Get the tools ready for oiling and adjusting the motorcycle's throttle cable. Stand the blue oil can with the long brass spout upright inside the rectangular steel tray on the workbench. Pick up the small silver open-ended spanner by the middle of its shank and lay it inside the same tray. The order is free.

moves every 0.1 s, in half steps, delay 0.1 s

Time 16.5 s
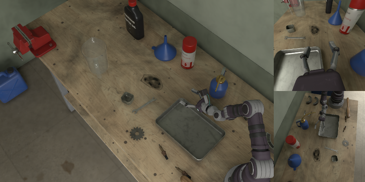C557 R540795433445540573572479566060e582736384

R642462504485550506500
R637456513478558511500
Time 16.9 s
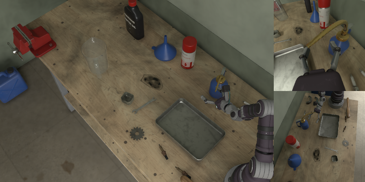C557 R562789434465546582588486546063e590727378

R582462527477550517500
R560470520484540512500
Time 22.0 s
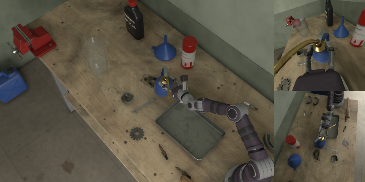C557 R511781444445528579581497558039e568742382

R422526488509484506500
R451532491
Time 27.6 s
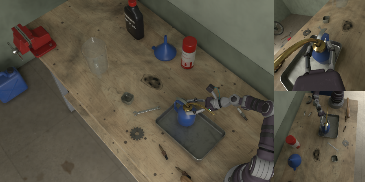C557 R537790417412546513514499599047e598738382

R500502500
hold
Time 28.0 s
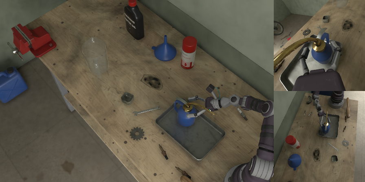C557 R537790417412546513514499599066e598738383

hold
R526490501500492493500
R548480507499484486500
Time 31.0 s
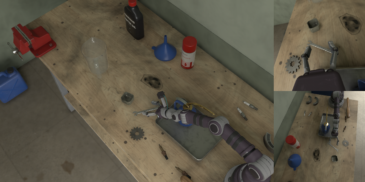C557 R494808426438558552564500576054e556755377

R497530502501498502500
R498514501
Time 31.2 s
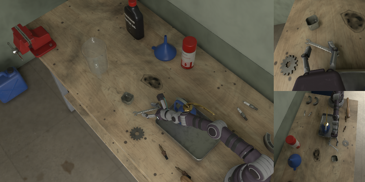C557 R494812427437558552564500577052e555761376

hold
R500502500500500500460
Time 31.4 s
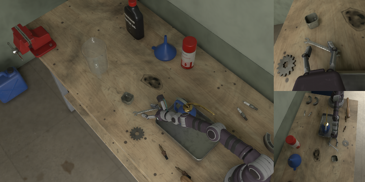C557 R494814427437557552564500577051e555763375

R500500500500500500460
R500500500500500500460
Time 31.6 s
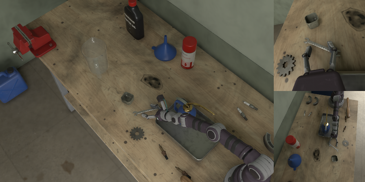C557 R493814427437557552563500577048e555764375

R500500500500500500460
hold
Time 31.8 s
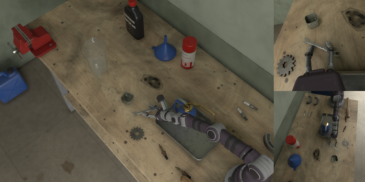C557 R493814427437557552563500577033e555764375

hold
hold
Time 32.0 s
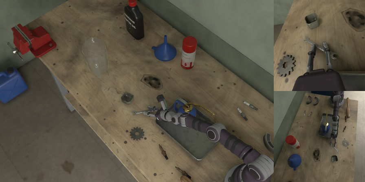C557 R493814427437557552563500577019e555763375

hold
R502498499
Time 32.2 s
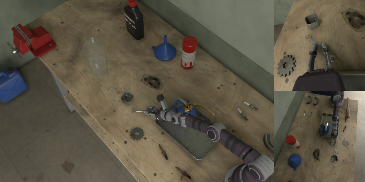C557 R493814427436557552563500578013e555763375

R502482499
R502464499
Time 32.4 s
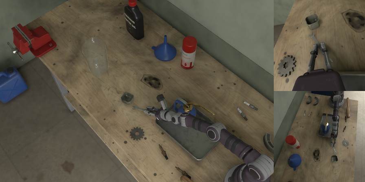C557 R493813427436557552563500578000e555763375

R500446500
R500454500
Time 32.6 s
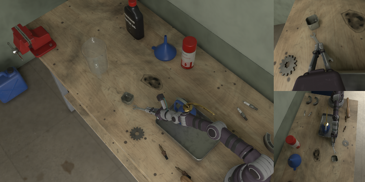C557 R493811427437557552563500577000e555760376

hold
hold
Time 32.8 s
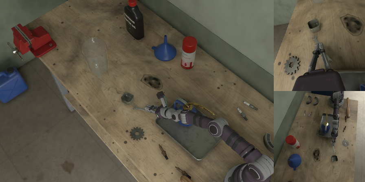C557 R493808427437557552563500577000e556756377

hold
hold
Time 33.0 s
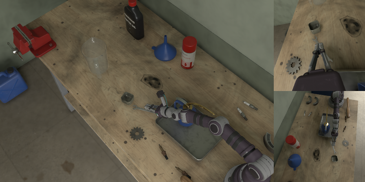C557 R493806427437557552563500577000e556754377

R500502500500500500509
R502504499500500500519
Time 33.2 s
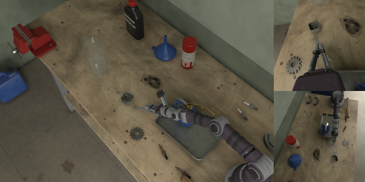C557 R493806427437557552563500577000e556754377

R502506499
R503508498500500500528
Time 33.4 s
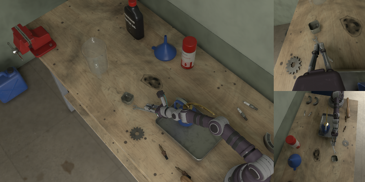C557 R494806427437557552563500577006e556754377

R503508498
R503510498500498500519
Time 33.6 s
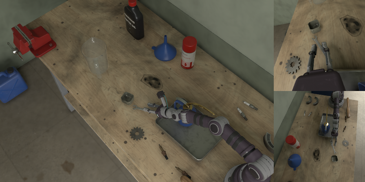C557 R494807427437557552563500577022e556755377

R500520500
R498530501
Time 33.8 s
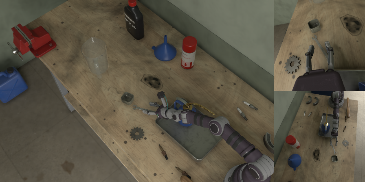C557 R494807427436557552563500578037e556755377

R495536504
R495538504
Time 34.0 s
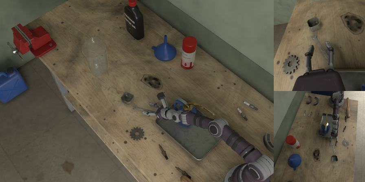C557 R494810427436557552563500578037e556757377

R497528502
hold
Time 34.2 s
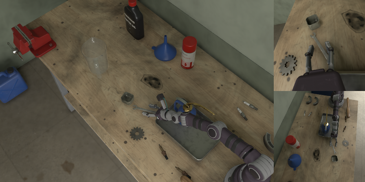C557 R493813427436557552563500578037e555761376

hold
R500502500500500500463
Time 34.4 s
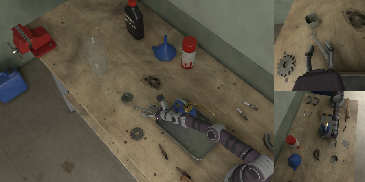C557 R493814427436557552563500578037e555764375

hold
hold
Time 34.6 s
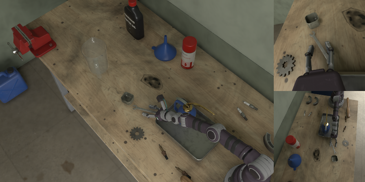C557 R493814427436557552563500578036e555764375

hold
R501500502
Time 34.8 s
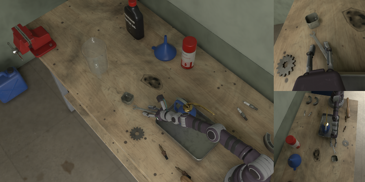C557 R493814427436557551563500578025e555764375

hold
hold
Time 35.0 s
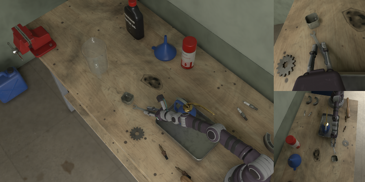C557 R493814427436557552563500578012e555764375

hold
R500498500
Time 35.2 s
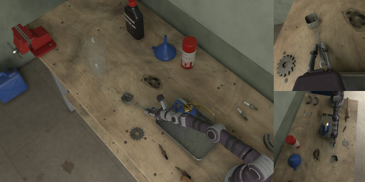C557 R493814427436557552563500578011e555764375

R500482500
R500464500
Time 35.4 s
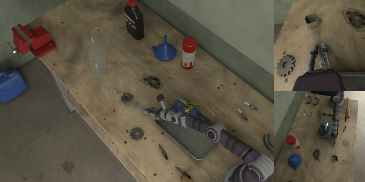C557 R493814427436557552563500578010e555764375

R500446500
R500440500
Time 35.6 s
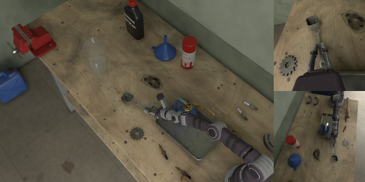C557 R493812427436557552563500578010e555761376

R500446500
R500458500
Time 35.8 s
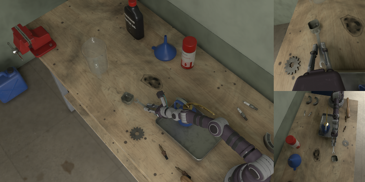C557 R493807427436557552563500578010e556756377

R500476500
R500488500
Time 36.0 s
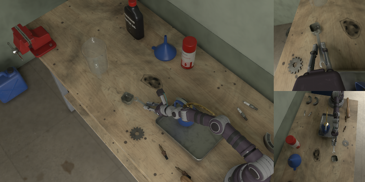C557 R493803427436557552563500578010e557753377

hold
hold
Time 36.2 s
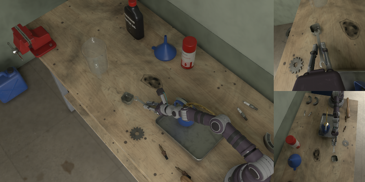C557 R493802427436557552563500578010e557752378

hold
R511498477
R523498453
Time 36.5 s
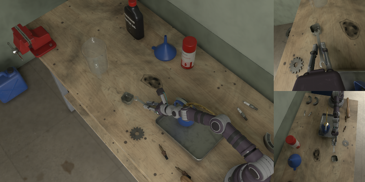C557 R493802427436557552563500578010e557752378

R543496423
R563494406e533418498
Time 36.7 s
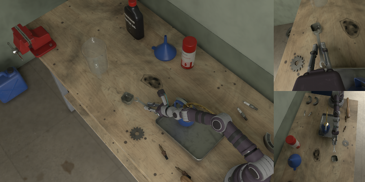C557 R494802426436557552563500578010e558748378

R583492401500498500500e540418493
R600492406
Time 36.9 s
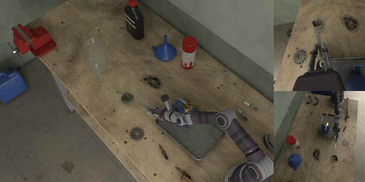C557 R499801417436557552563500578010e561742378

R612494422
R615500437499498498500
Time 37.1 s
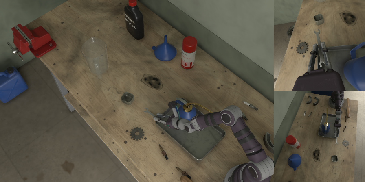C557 R506800409436557551562500578010e564735378

R600518453
R579538469
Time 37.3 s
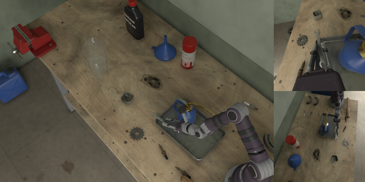C557 R515800403435557551562500579010e569731377

R549554482
R526562491
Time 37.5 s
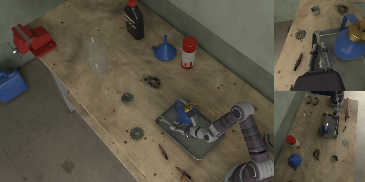C557 R522802400435557551561500579010e572732379

R512556496
R506544498499500498514
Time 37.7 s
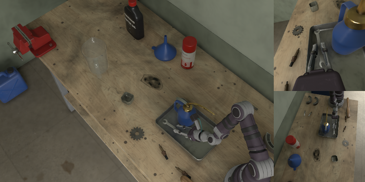C557 R525807399435557551562500579010e573736382

hold
R502512499
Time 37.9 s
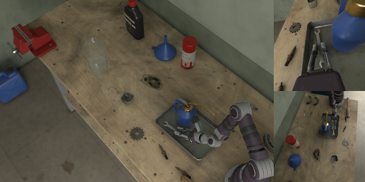C557 R525811399435557551562500579011e573741383

R502506499500500500500
R500502500
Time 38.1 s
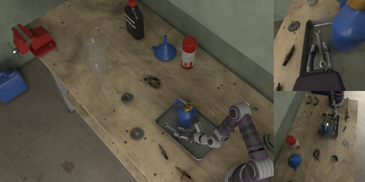C557 R526813399436557551562500579023e573742384

hold
hold
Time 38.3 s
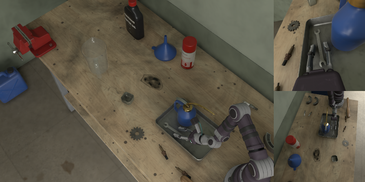C557 R526813399436557551562500579025e572742384

hold
R500474500
R499446498500500500513
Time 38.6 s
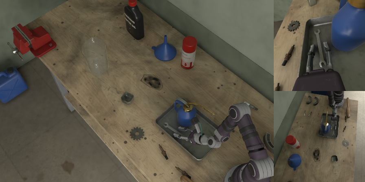C557 R526813399435557551562500579025e572742384

R493416488498496497500
R489402476496490495527e504390438
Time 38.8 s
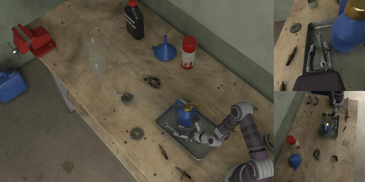C557 R525808399435557550562500579025e573739383

R487412462494486492500e501398427
R483432453492484489532e498418427
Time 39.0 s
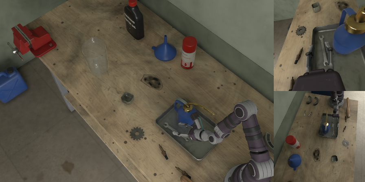C557 R524800397435559548559500581037e574730379

R481446447492482486500
R480454445492482486526
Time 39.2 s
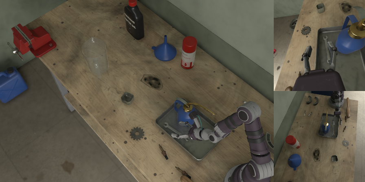C557 R523794393435562543555500583055e574722373

R482460449492482486500
R483464453493484488512
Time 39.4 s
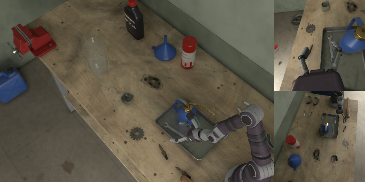C557 R521790388435566538551500586072e573718367

R485472464496488491500
R488480474497492492500
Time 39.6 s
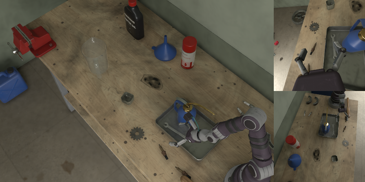C557 R520788384436569534547500588080e574715363

R494488485
hold
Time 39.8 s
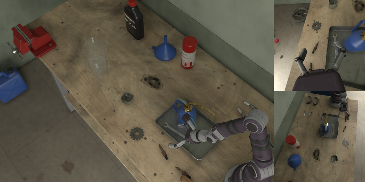C557 R519786383436570532545500589080e574713360

R499498498500498500500
hold
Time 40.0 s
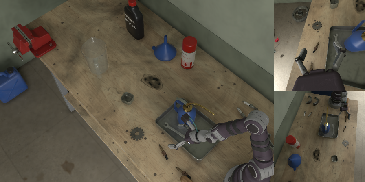C557 R519786382437571532544500590080e574712359

hold
hold
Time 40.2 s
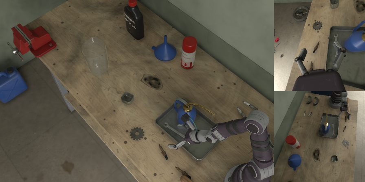C557 R519786382437571531544500590080e574712359

hold
hold
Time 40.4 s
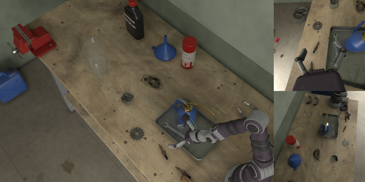C557 R519786382437571531544500590080e574713359

hold
hold
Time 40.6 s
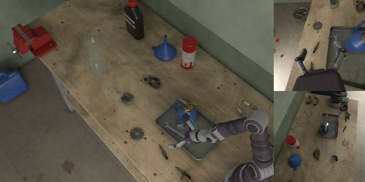C557 R519786382437571531544500590080e574713359

hold
hold
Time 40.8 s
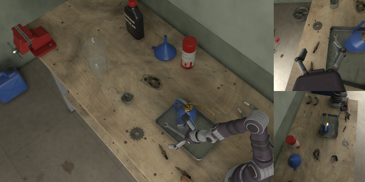C557 R519786382437571531544500590080e574713359

hold
hold
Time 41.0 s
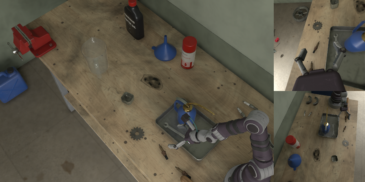C557 R519786382437571531544500590080e574713359

done
